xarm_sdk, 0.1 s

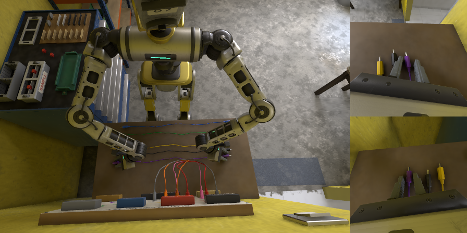R 459 -241 16, 18 -69 -70, -96 -26 1, 24. L 411 329 16, 18 69 -70, 97 -25 0, 30. Base. Camera 552 64 952, -36 -1 -93, -2 100 0
right.set_servo_cartesian([459.3, -241.3, 15.6, 179.6, -45.3, -74.4])
right.set_gripper_position(189)
left.set_servo_cartesian([411.0, 329.4, 15.5, -179.9, -45.2, 75.4])
left.set_gripper_position(235)
base.move(0.0, 0.0, 0.0)

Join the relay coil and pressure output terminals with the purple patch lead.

right.set_servo_cartesian([459.4, -241.2, 14.4, 179.5, -45.1, -74.3])
left.set_servo_cartesian([411.2, 329.7, 14.5, -179.8, -45.0, 75.3])
left.set_gripper_position(236)
